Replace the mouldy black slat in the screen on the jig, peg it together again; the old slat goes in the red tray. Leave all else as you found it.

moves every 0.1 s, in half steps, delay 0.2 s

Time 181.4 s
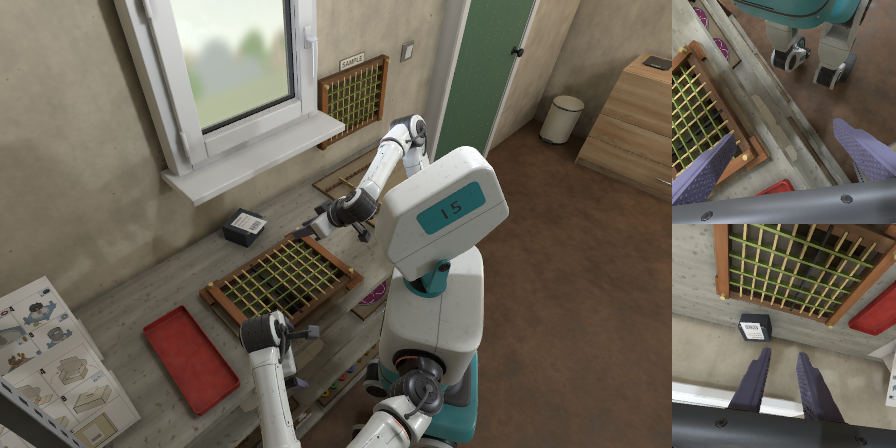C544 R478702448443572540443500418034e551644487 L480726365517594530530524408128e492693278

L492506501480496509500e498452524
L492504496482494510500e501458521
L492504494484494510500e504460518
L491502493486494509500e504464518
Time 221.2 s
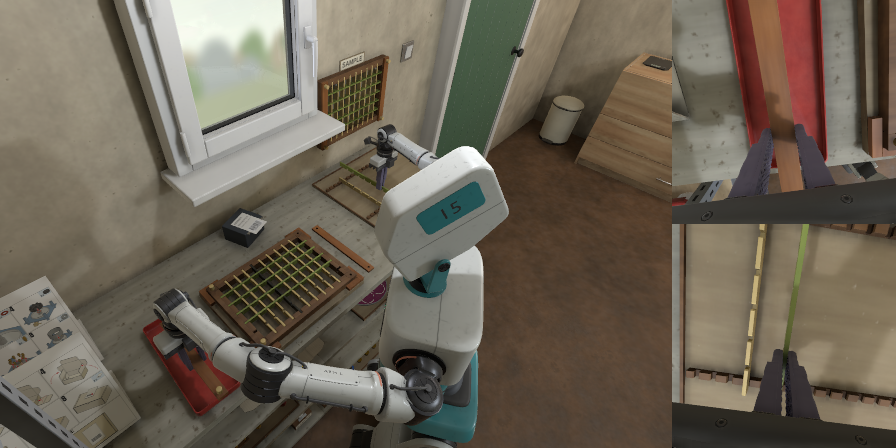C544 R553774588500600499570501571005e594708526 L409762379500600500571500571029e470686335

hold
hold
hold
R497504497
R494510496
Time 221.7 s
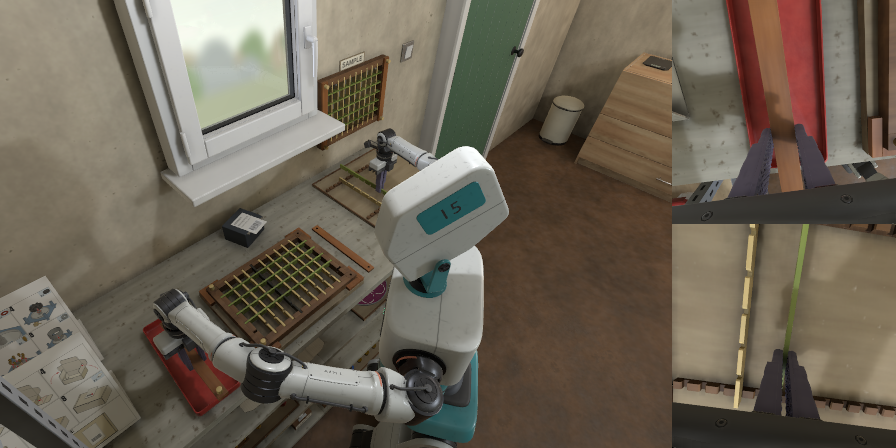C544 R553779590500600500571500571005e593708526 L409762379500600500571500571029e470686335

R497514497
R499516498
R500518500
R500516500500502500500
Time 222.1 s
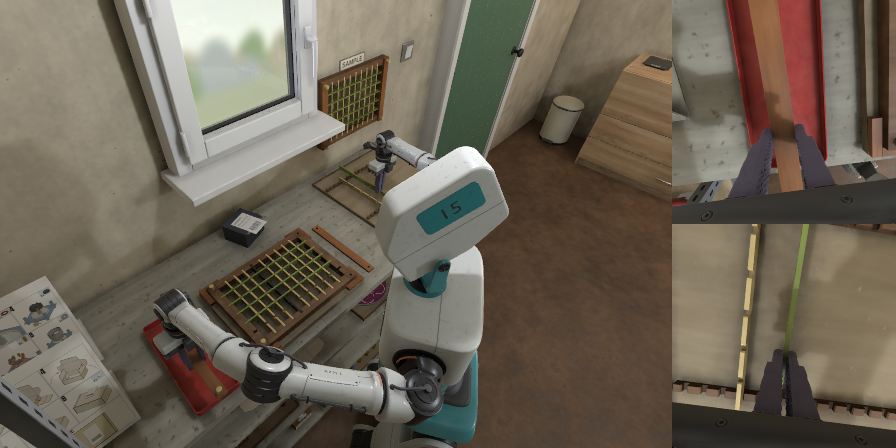C544 R552781589500600500571500571005e593708526 L409762379500600500571500571029e470686335

R500508500
R500504500500500500500
hold
hold
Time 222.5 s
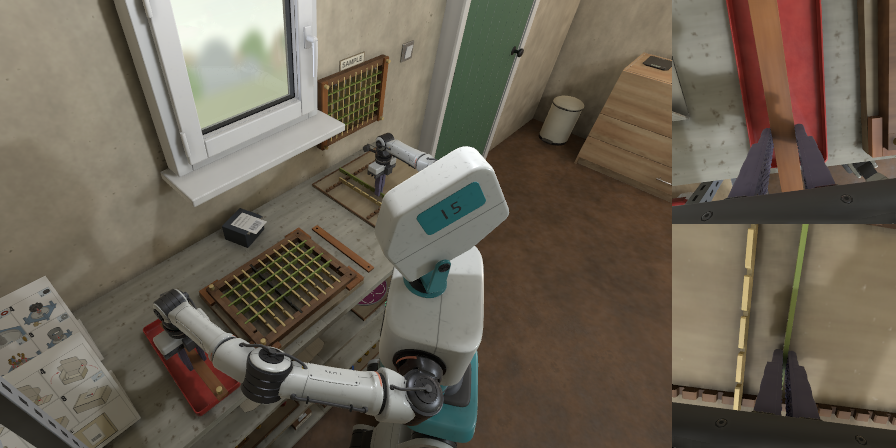C544 R552783589500600500571500570005e593708526 L409762379500600500571500571029e470686335

R500504500500500500513
hold
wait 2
R500488500
R500468500
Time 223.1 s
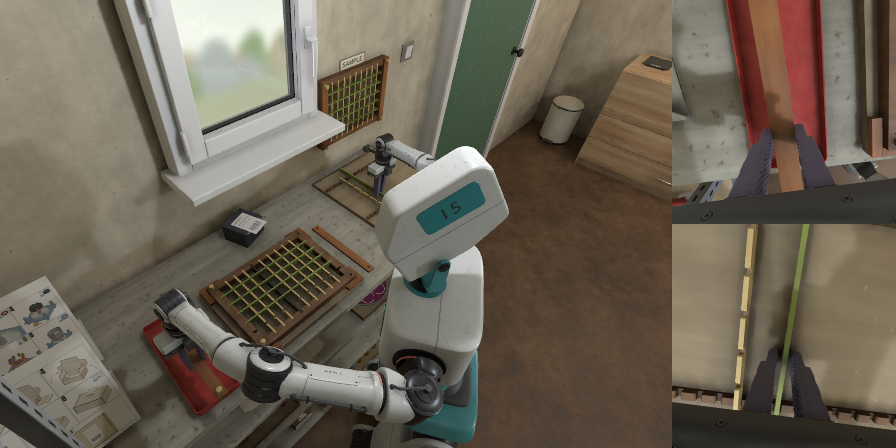C544 R552784589500600500571500571018e593708526 L409762379500600500571500571029e470686335

R495450493500498500500
R490440482500494500500
R478442461500486500500
R463454435500478500500
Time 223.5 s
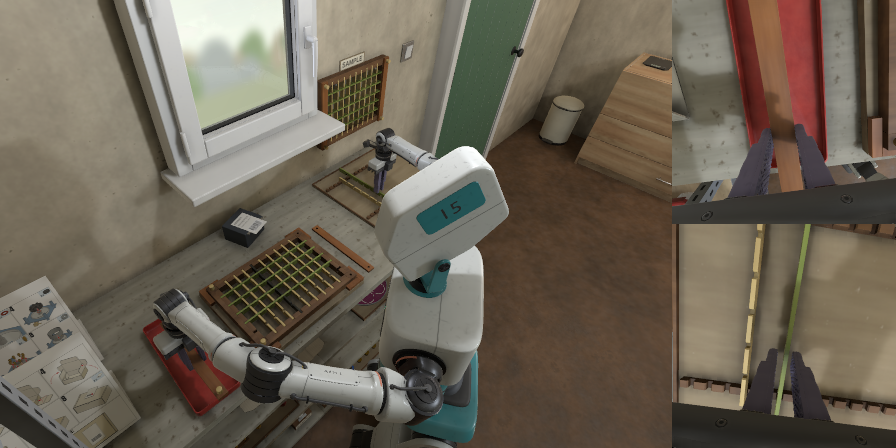C544 R552776588500600500570500571018e594708526 L409762379500600500571500571029e470686335

R453468419499472498500
R448482412497470499500
R446494411498468501500e508510497 Le498500501
R447500408498468501500
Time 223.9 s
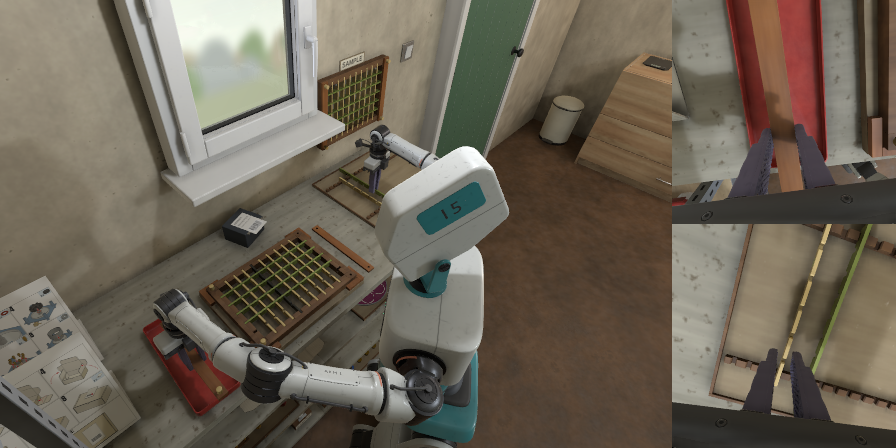C544 R543766573500600501556499583018e599708524 L409762379500600500571500571029e470686335

R445500409498468501500
R447502408497468499500
R445502409496468499500
R445502409496468501500
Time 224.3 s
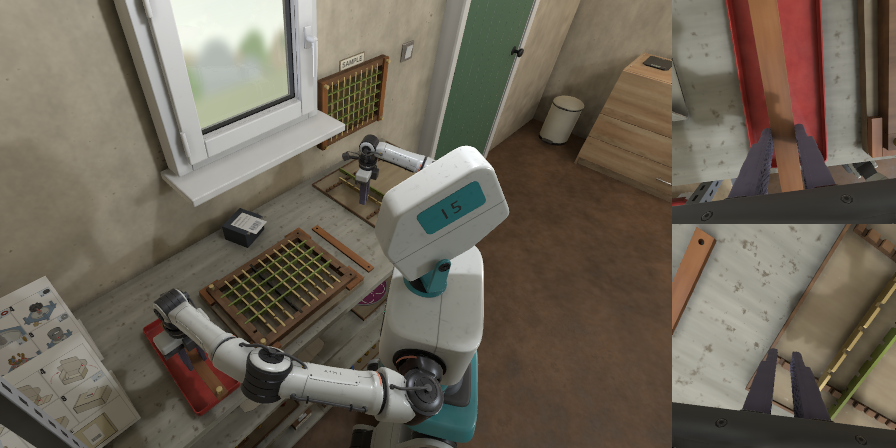C544 R532766553500600501535499594018e600710524 L409762379500600500571500571029e470686335

R448502410498468501500
R448500410498470501500
R446500411498470501500
R446500411498468501500
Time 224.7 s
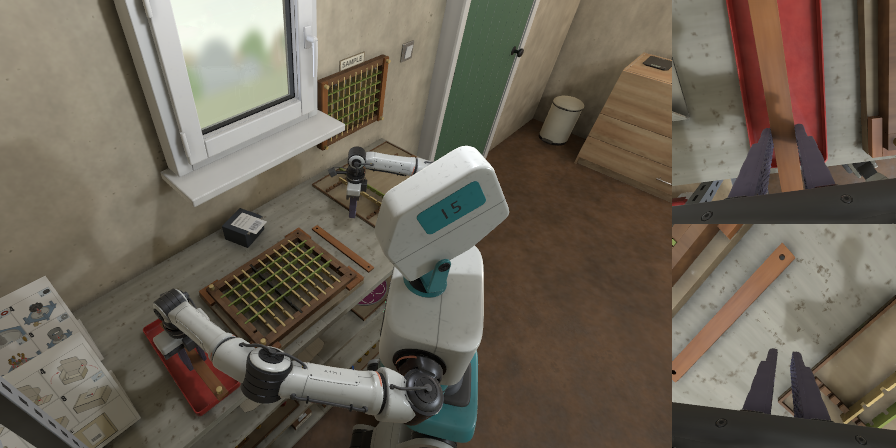C544 R520766533500600501511499599018e595707525 L409762379500600500571500571029e470686335

R448500410498468501500
R448500412500470500500e436476505 Le500500500
R446500413500470500500
R446498413498468501500
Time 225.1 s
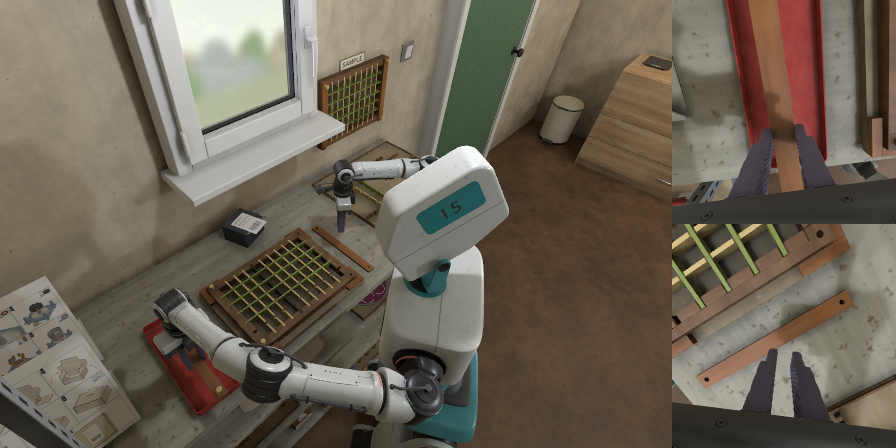C544 R509766516500600500489500599018e583705527 L409762379500600500571500571029e470686335

R448500410498468501500
R448500410498470501500
R448500410498470501500
R448500412498468501500
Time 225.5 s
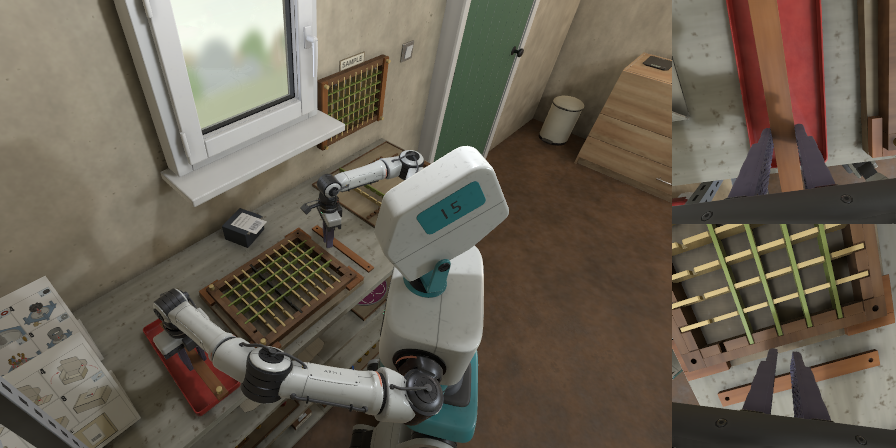C544 R496766494500600501463500593018e566699527 L409762379500600500571500571029e470686335

R446502413499468503500e415482468
R447506415501470502500e415482462
R454508421500474500500
R460512433498478501500
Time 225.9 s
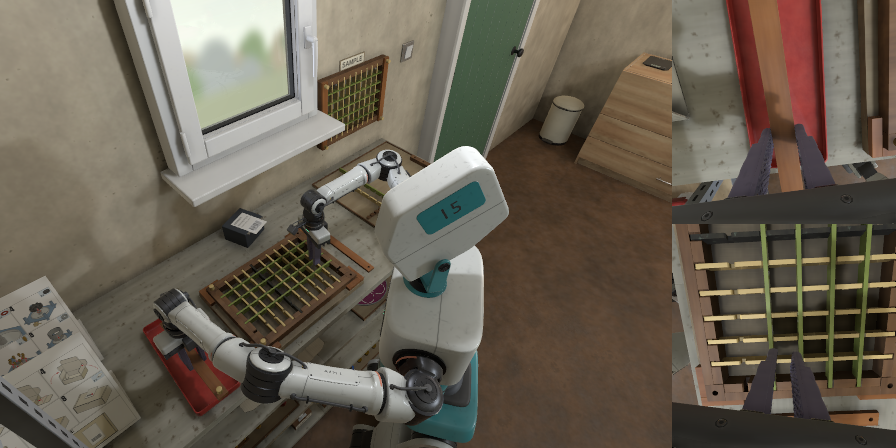C544 R485766474500600500442500581018e546696521 L409762379500600500571500571029e470686335

R472516455498484501500
R485518476499490503500
R494514489
R499506498500498500500
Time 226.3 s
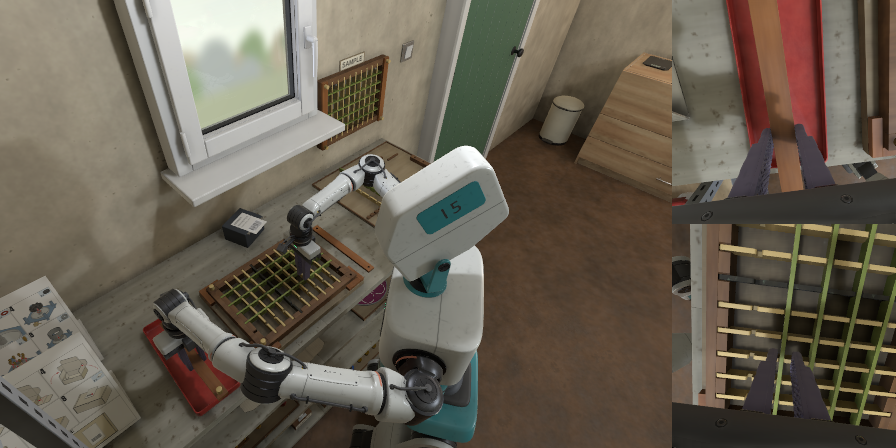C544 R477769461501600500430500572018e532695513 L409762379500600500571500571029e470686335

R500500500
hold
R500500500
hold
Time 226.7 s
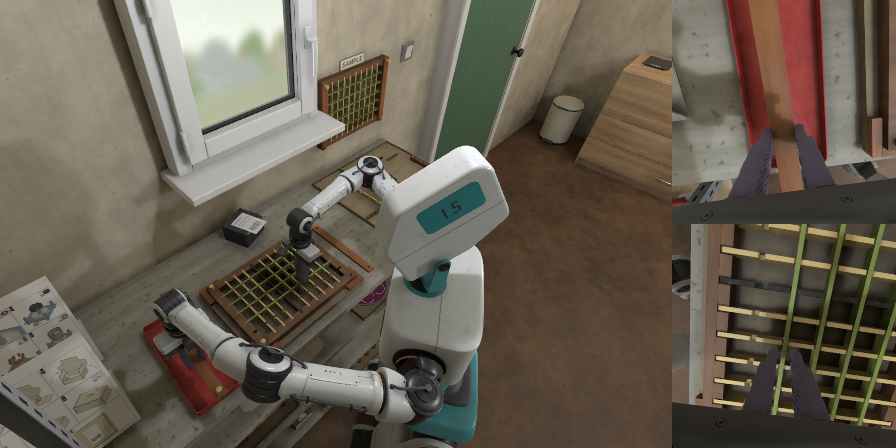C544 R477771460500600500429500571018e530696512 L409762379500600500571500571029e470686335

hold
R500508500
R501516502
R501526502
R500532500
R502526499
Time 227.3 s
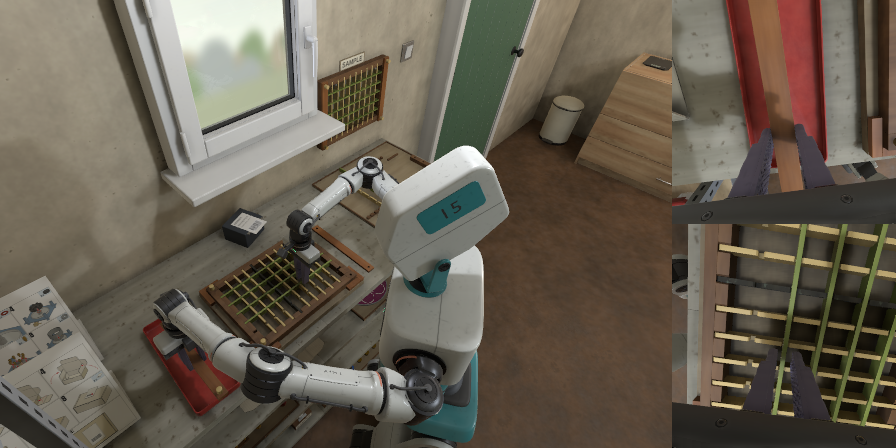C544 R477773460500600500429500571018e530697512 L409762379500600500571500571029e470686335

R502516499
hold
R500502500
R500500500500502500482
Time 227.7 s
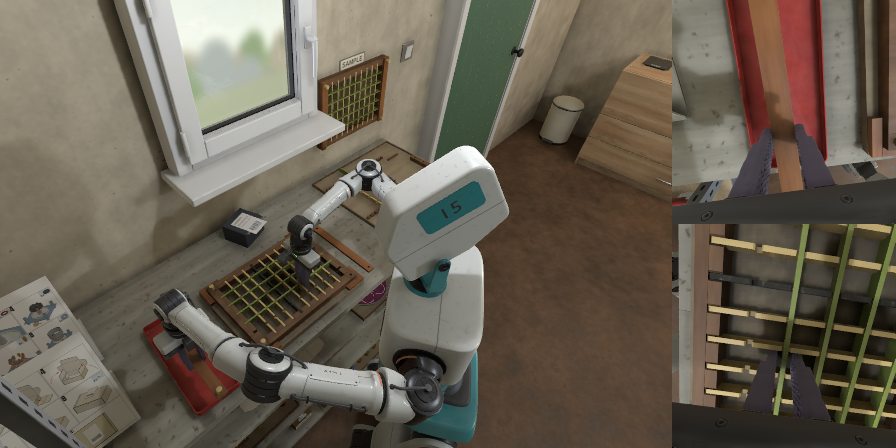C544 R477778460500600500429500571018e530699512 L409762379500600500571500571029e470686335

hold
hold
hold
hold
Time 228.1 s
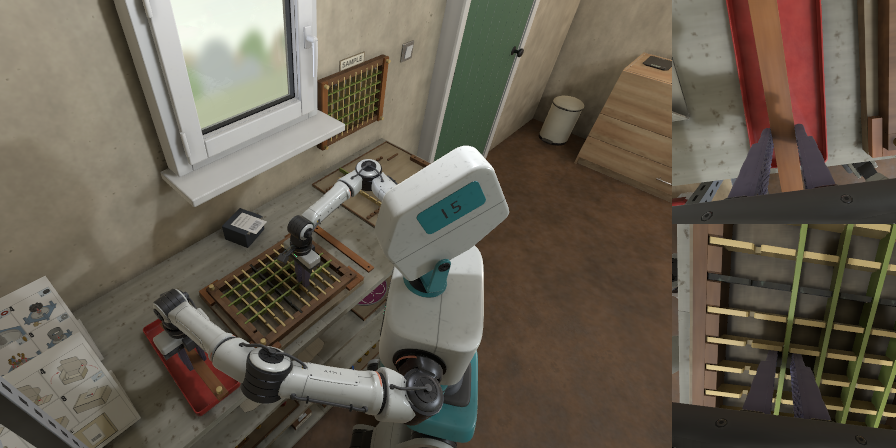C544 R477778460500600500430500571015e530699512 L409762379500600500571500571029e470686335

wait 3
R500492500
R500480500
R500466500
R501458504
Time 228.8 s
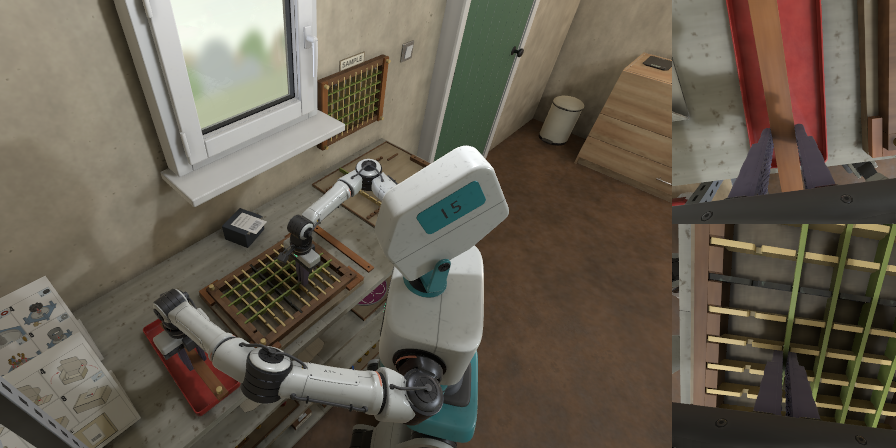C544 R477777460500600500430500571005e530699512 L409762379500600500571500571029e470686335

R513460525500510500500
R528466552500518500500e550484529
R544478572498526501500e573492540
R551488586500532500500e585504543
